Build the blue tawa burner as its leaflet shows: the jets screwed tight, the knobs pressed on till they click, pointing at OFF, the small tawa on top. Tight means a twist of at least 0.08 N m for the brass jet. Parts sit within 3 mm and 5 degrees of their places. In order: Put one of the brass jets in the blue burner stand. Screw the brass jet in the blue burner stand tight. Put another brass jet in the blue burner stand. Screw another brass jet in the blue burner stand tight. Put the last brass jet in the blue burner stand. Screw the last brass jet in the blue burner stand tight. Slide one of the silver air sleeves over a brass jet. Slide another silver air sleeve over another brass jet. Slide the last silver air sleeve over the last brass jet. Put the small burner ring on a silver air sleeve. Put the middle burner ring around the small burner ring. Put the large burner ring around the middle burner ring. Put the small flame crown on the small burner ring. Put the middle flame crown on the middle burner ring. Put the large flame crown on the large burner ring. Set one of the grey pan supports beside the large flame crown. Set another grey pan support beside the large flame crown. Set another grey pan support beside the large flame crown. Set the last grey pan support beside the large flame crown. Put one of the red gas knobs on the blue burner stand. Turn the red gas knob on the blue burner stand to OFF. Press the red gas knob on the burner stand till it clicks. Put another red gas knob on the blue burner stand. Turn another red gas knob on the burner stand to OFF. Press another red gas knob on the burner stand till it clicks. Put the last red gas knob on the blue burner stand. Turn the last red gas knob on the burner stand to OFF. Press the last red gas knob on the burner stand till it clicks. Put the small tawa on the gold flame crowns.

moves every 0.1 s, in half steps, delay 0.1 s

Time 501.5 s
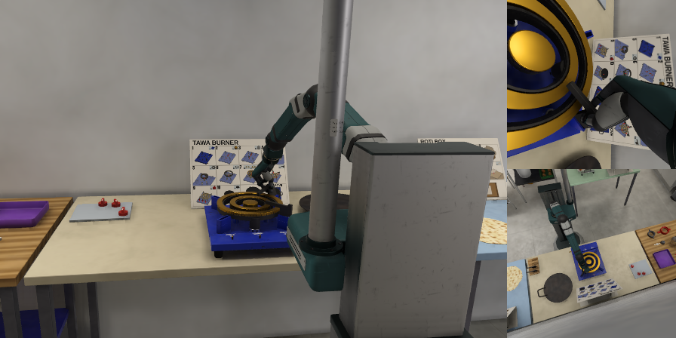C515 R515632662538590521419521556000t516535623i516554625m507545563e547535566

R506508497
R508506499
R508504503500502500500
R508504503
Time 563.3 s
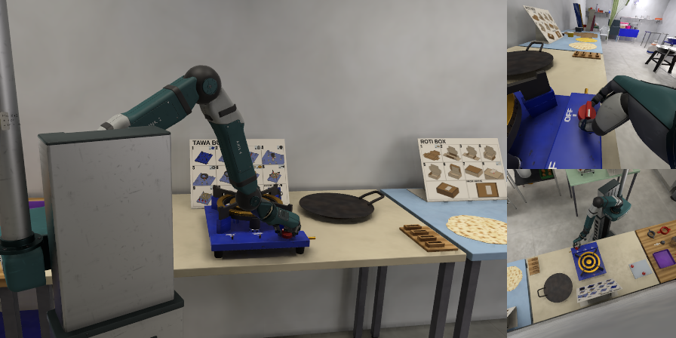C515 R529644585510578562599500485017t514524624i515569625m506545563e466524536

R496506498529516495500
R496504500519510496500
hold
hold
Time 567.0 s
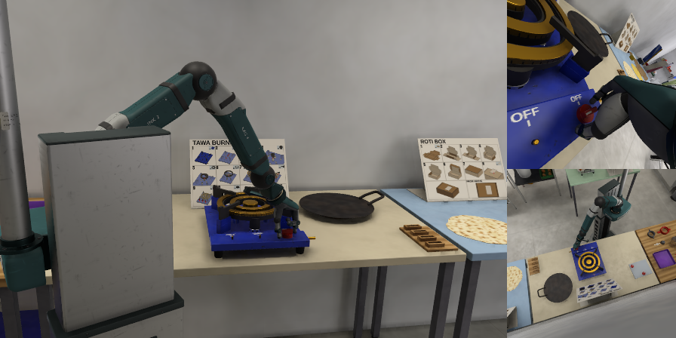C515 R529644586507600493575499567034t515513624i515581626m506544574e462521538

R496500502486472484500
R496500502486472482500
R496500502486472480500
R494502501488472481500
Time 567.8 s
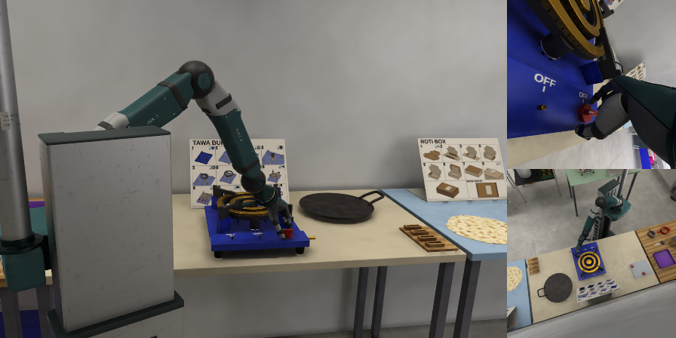C515 R528644586542589483539499592034t515513624i515581626m506544574e461521540

R496502500491476473500
R496504500493480475500
R496502500496488485500
hold
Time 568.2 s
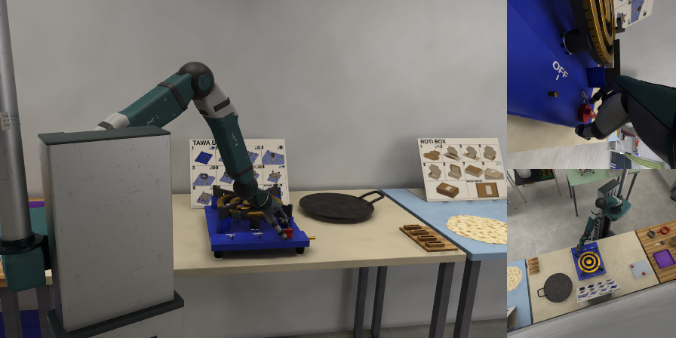C515 R528644586560579486524500597034t515513624i515581626m506544574e461522541

hold
R500500500500500500500
Rt500505500i500495500
hold
Ri500495500
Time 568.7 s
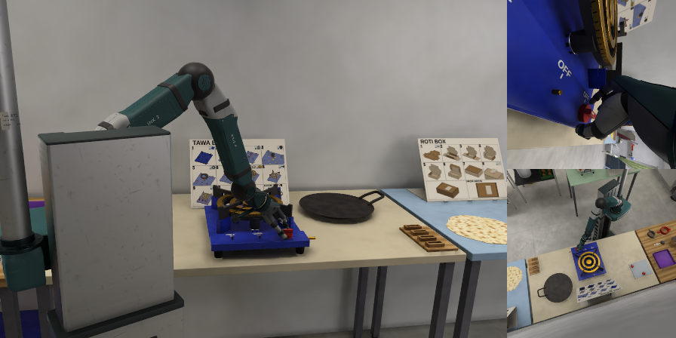C515 R528644587561578486523500597030t515516624i515578626m506544574e461522541

Rt500504500i500494500
Ri500494500
Rt500503500i500494500
Rt500503500i500494500
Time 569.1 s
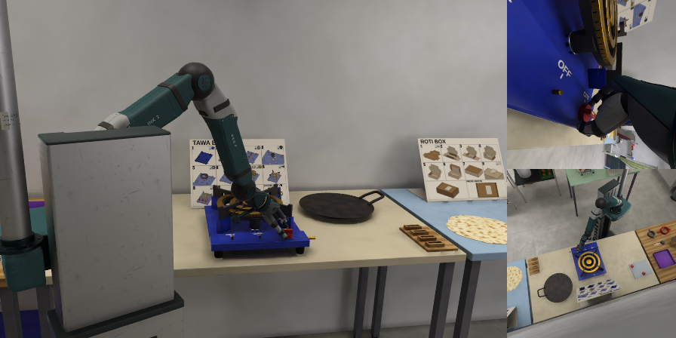C515 R528644586560578486523500597023t515520624i515571626m506544574e461522541

Rt500504500i500494500
Ri500499499
R500500498t500501500i501495499
Rt500506499i501490498m500500498
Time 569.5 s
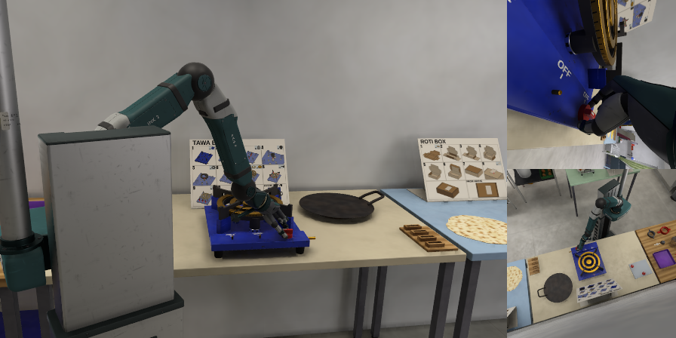C515 R528644586561578486523500597020t515522624i515569626m507544574e461522541

Rt501512497i502484496m500500497
Rt501513497i502483495m500500497
Rt501514497i503483495m500500497
Rm500500497
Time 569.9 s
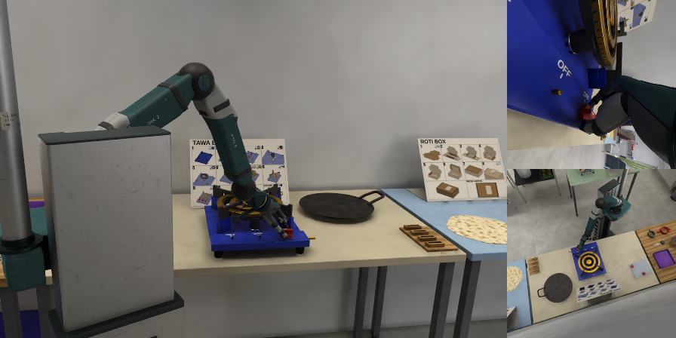C515 R528644587561578486523500597017t516523624i515568625m507544571e461522541

Rm500500497
Rm500500497
R500500498500502502500
R502500498503508510500m500500497
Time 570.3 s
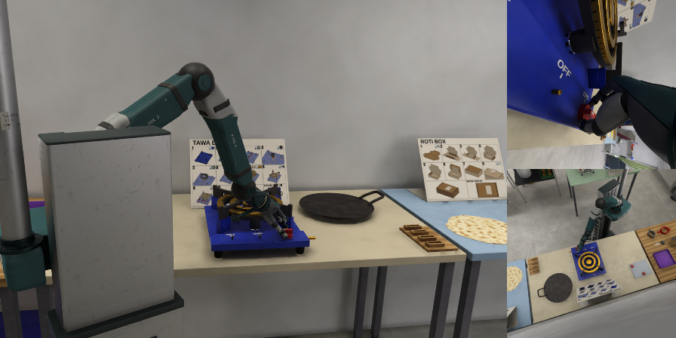C515 R528644587560579486524500597017t516523624i516568626m507544567e461522541

R504498500508518521500
R504498498509522527500m500500497
R504498498509524527500
R504498498509524525500
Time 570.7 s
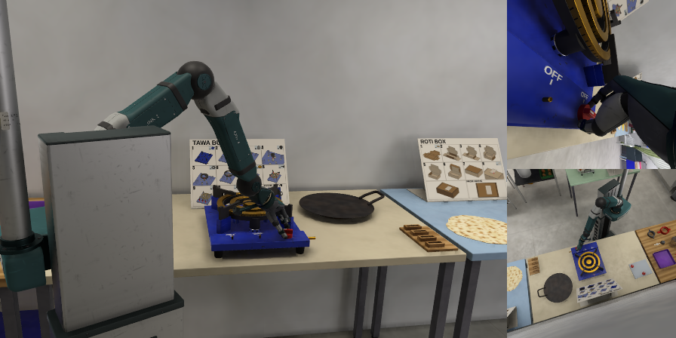C515 R529644587546587483536499593017t516523624i516568625m507544564e461521540

R504498498512526523500m500501499
R504498498512526523500
R504498498512528521500
R502500498512528519500
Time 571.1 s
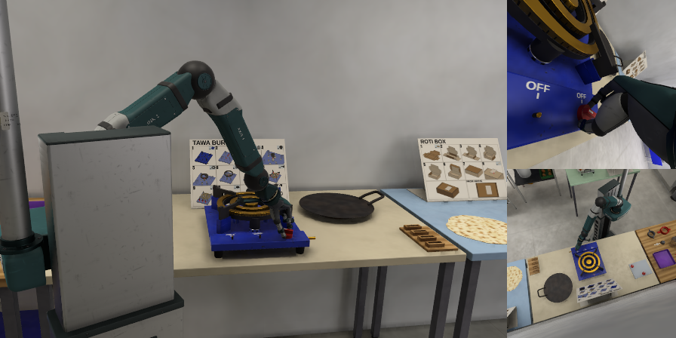C515 R529644587527595484553499585018t515523624i516568625m507545563e461521539

R502500496514528518500
R502500496514528518500
R502500496514530518500
R502500496514530516500
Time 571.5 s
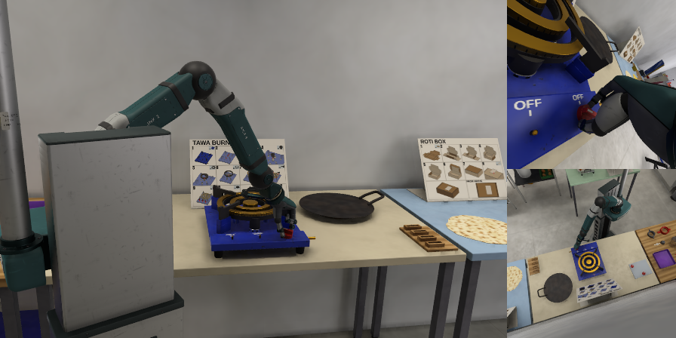C515 R529644586511599490570499572018t515523624i516568625m507545563e462521538

R500502496517530514500
R500502496517530512500
R500502496517530512500
R500502496517530512500
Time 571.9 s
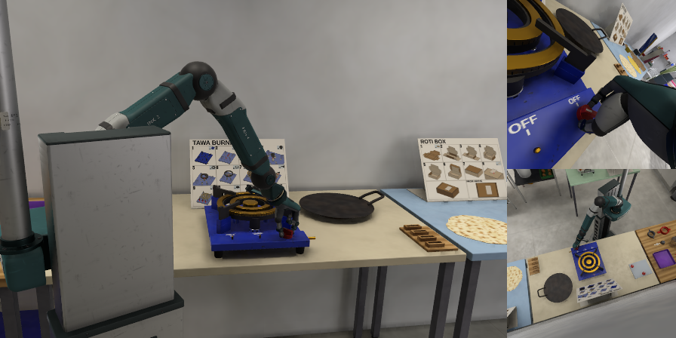C515 R529644586500600501584499554018t515523624i516568625m507545563e463521537

R498502496519530510500
R499502494519528508500t503514497i501484496
R499502494519528508500
R498502496521528506500
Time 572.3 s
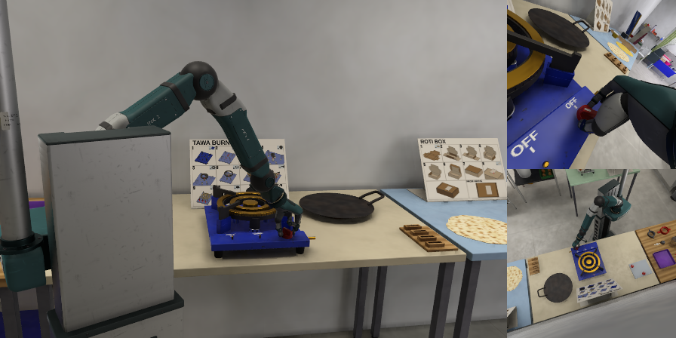C515 R529644586495599516594499535018t516523624i515568625m507545563e463521536

R496504496521528506500
R496504496524528505500
R496504496524528505500
R496504496526526503500
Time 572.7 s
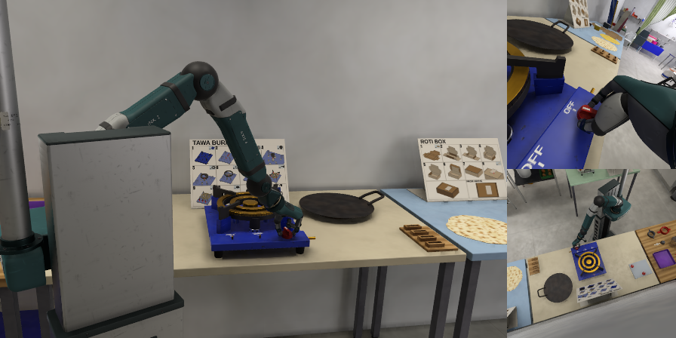C515 R529644586496594533599499514018t516524624i515568626m507545563e464521536

R496504496526526501500
R494504495526524501500
R494506495528522499500
R494506495528522497500
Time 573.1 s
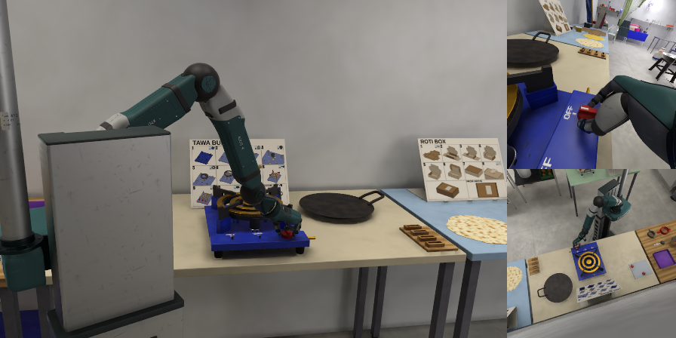C515 R529644585503586551600499496018t516524624i514568626m507545563e465522535

R494506495530520497500t500513497
R494506497530520497500
R494506497530518497500
R496504498518510498500
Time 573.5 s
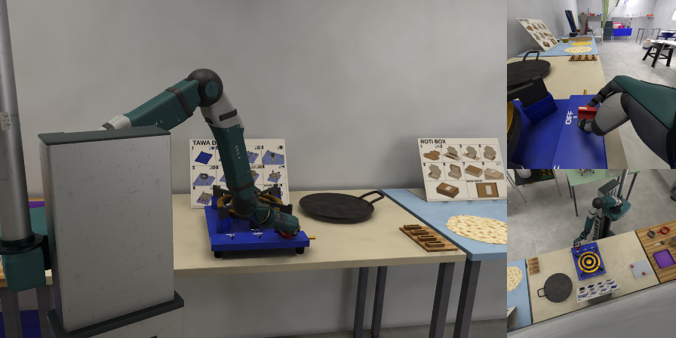C515 R529644585513572568598500481018t516524624i514568626m507545563e467526536

R498502500506504499500
R498502500
hold
Rt500510498i502487497
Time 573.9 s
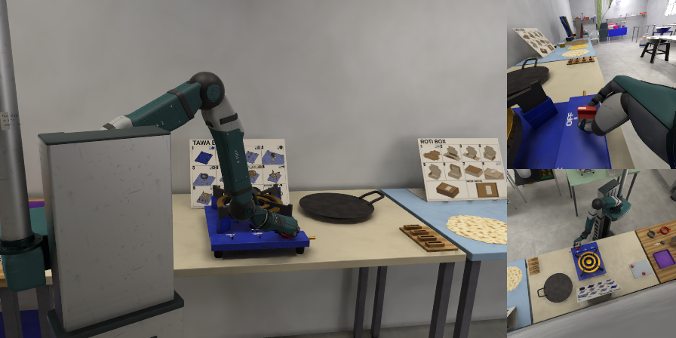C515 R529644585516568571597500478018t516524624i515568626m507545563e468528537

Rt500503499i501496499
Rt500499500i500501500
Rt500497500i500503500
Rt500495500i500505500
Rt499488500i500513499m500499505
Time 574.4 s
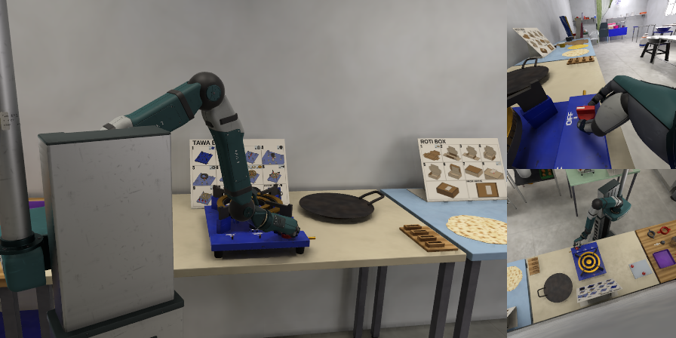C515 R529645585516568571598500478021t516522624i515570626m507545563e468528537

Rt499492500i500510499m500498507
Rt499496500i500505500m500498508
Rm500500506
hold
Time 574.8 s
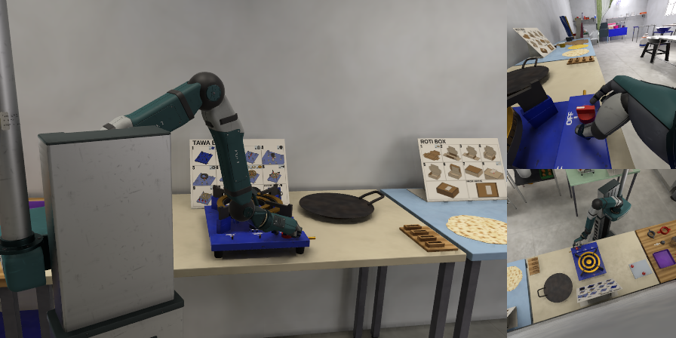C515 R529645585516568571598500478034t515513624i515581625m507543570e468528537

R500498500498498500500m499501502
R500494502488494501500
R502490504477486504500m500500501
R504488504472484503500
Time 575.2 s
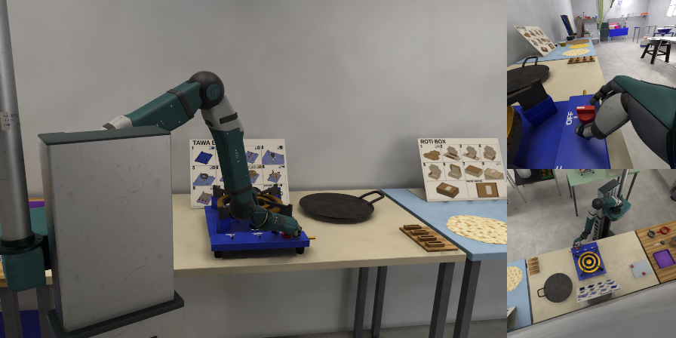C515 R529644585514571569598500480034t515513624i515580626m506544573e467527537

R504488504472482503500
R502490504472480501500
R502488504472478499500
R502488504474476497500
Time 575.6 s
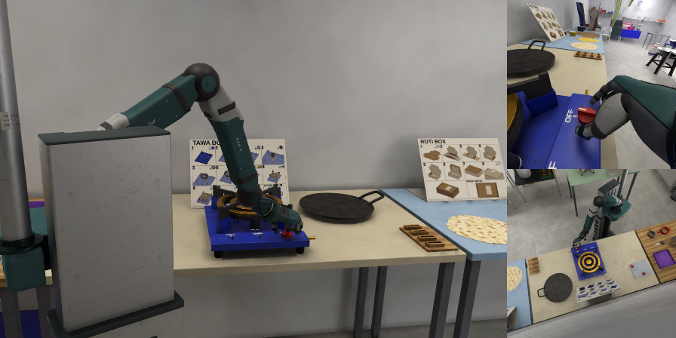C515 R529643585505584554600499493034t515513624i515580626m506543574e464522535

R502488504476476495500
R500490504477476493500
R500492504477476493500
R499490506476476495500
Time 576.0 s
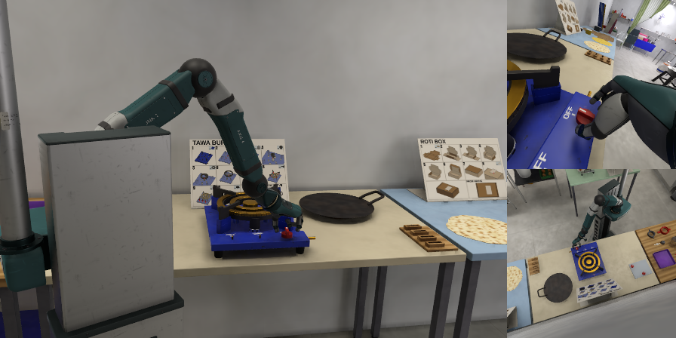C515 R529641585499593536599495514034t515513624i515580626m506543574e462519535

R501490506478474496500
R500490504479474494500
R500490504479474494500
R500492504478474496500
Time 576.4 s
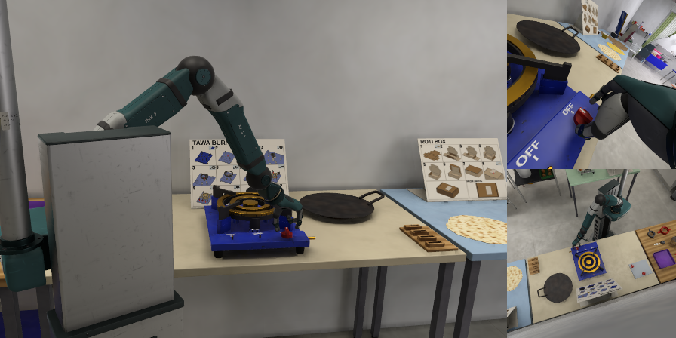C515 R529639586498598519594495533034t515513624i515580626m506543574e461517535

R499492506478474496500
R499492506480474496500
R500492504482476496500
R500494502488484497500
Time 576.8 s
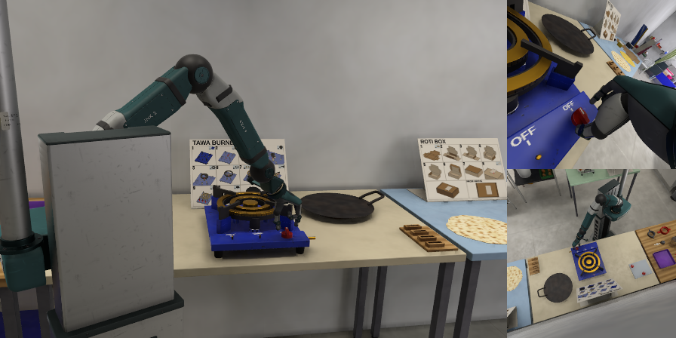C515 R529637586499600505587498549034t515513624i515580626m506543574e460517535

hold
hold
hold
R500502500
R502518500502504502500
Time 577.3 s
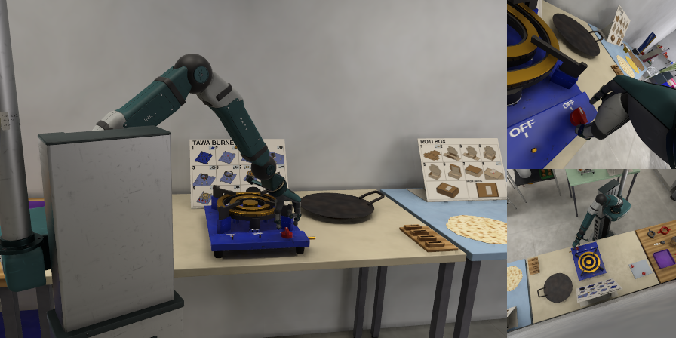C515 R529637586500600500583500555034t515513624i515580626m506543574e460517535

R502534502504508502500
R502538502504506502500
R500528500
R500514500
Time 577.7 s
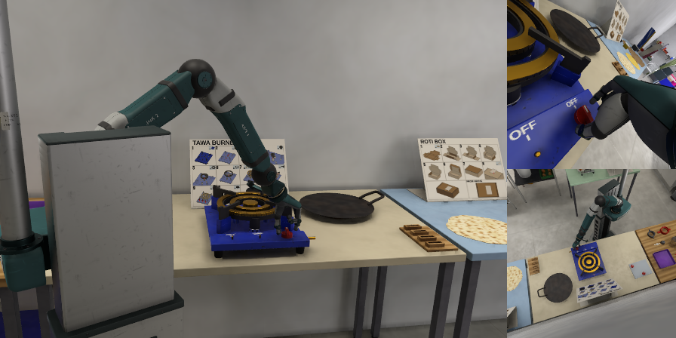C515 R529642587498600502585500552034t515513624i515580626m506543574e462520537

R500504500
hold
hold
Rt500505500i500495500
hold
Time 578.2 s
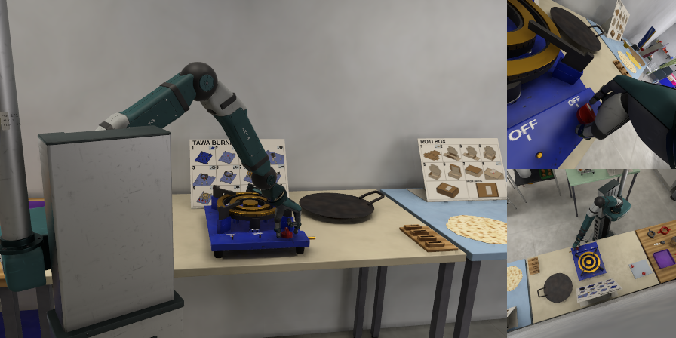C515 R529644587498600502585500552033t515513624i515580626m506543574e463522537

Ri500495500
Rt500504500i500494500
Ri500494500
Rt500504500i500494500
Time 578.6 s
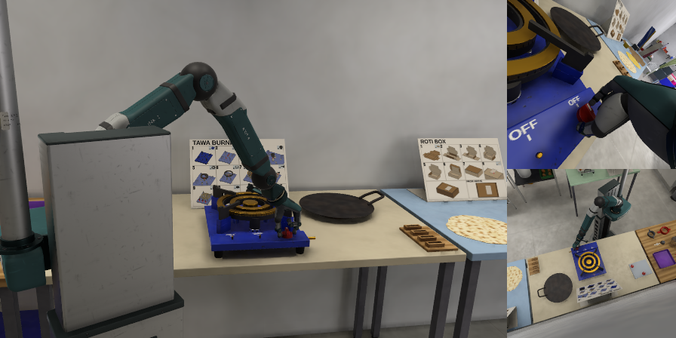C515 R529644587498600502585500552024t515519624i515573626m506543574e463522537

Rt500504500i500493500
Rt500504500i500493500
Rt500502500i501496499
Rt501508499i502491498m500500498
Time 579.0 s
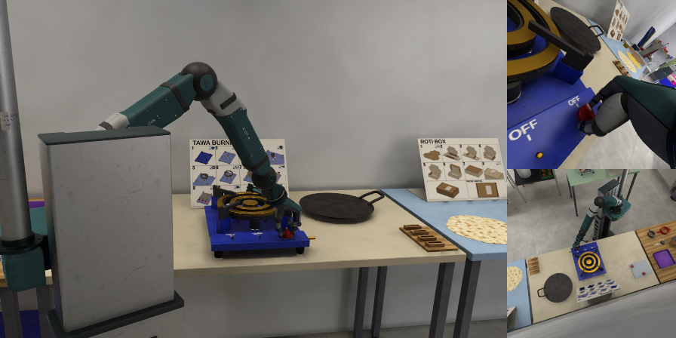C515 R529644587498600502585500552020t515521624i515568626m507543574e463522537

Rt501513497i502487496m500500497
Rt501515497i502486496m500500497
Rt501516497i502484496m500500497
Rm500500497
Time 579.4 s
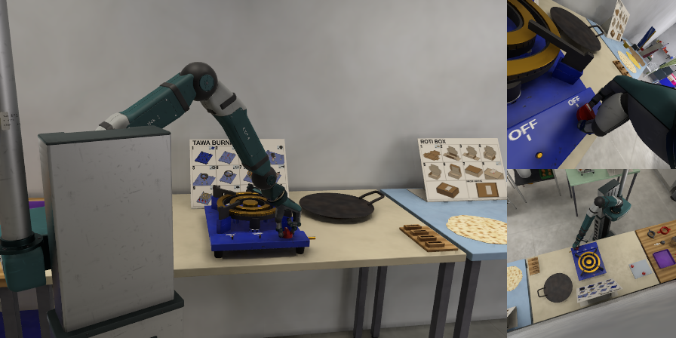C515 R529644587498600502585500552018t515522624i516567626m507544571e463522537

Rm500500497
Rm500500497
hold
R498500500500498498500t502515496m500500497
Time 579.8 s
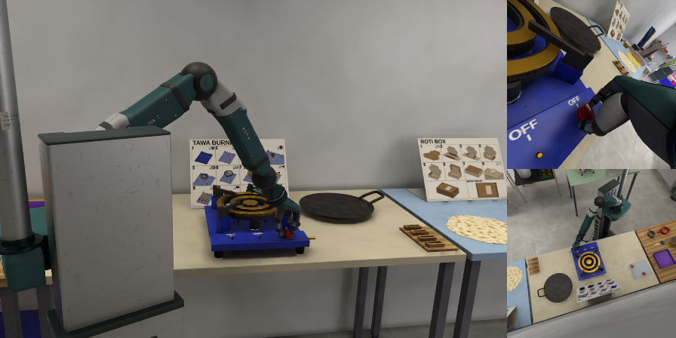C515 R529644587498600502585500552018t515522624i516567626m507544568e463522537

R498500500496492496500
R498500502490486495500m500500497
R500500502492488497500
hold
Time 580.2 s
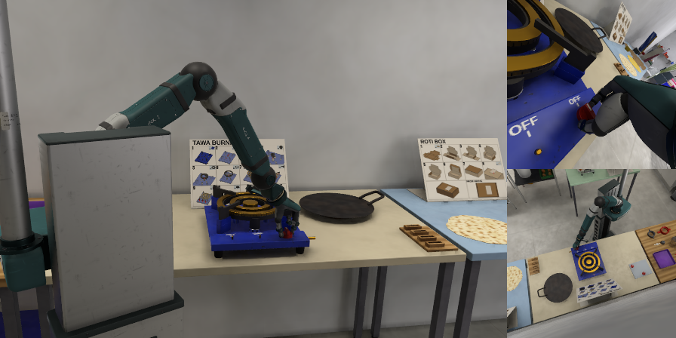C515 R529644587501600498582500558018t515523624i515567626m507544564e463522538

Rt502515497m500501499
hold
Rt502511498i501488497
Rt500504499i500496499
Rt500499500i500501500m500499501
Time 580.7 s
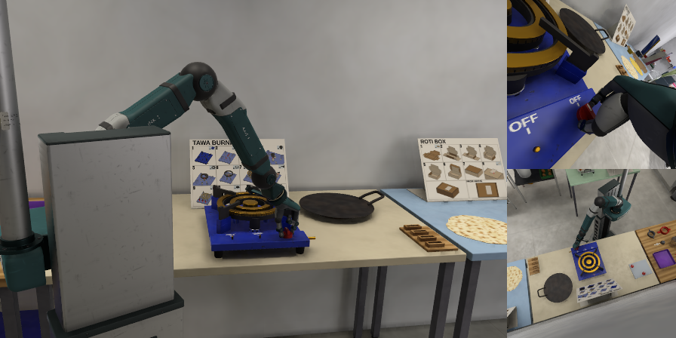C515 R529644587501600498581500559019t515522624i515567626m507545563e463522538

Rt500497500i501503500
Rt500495500i501505500
Rt500488500i500514499m500499505
Rt500492500i500511499m500500506
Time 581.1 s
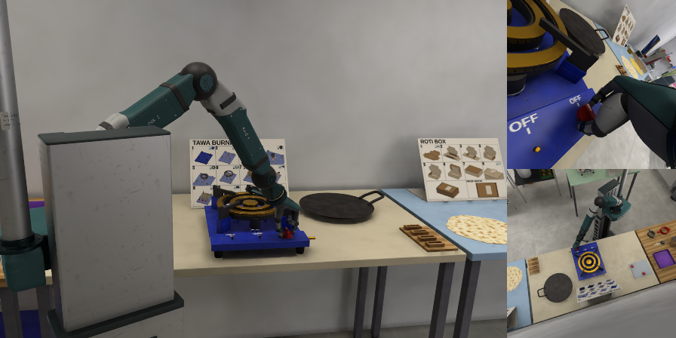C515 R529644587501600498581500559025t515518624i516572626m507544564e463522538

Rt500497500i499506499m500500506
Rm500500506
Ri500499500
R500496500
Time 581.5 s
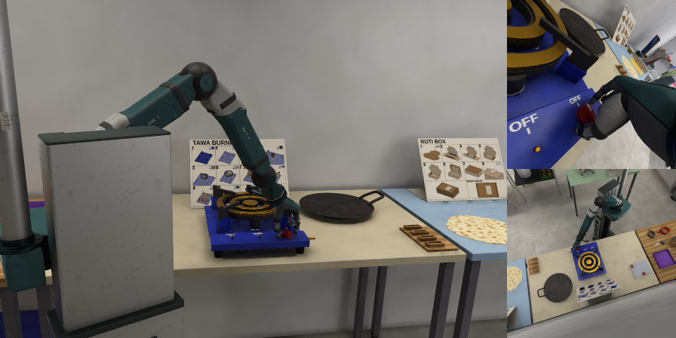C515 R529644587501600498581500559034t515513624i515581625m507543572e463522538

R500480500502502500500
R500466500504506500500m499501501
R500464498504506502500
R500472498502504502500
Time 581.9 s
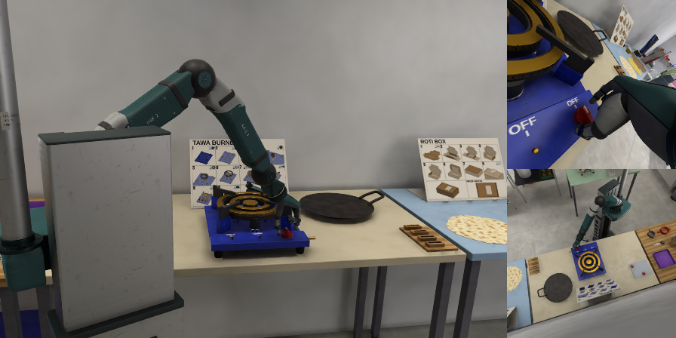C515 R529640587501600499582500557034t515513624i515580625m506543574e461519537

R500484500
hold
hold
hold
R500518500
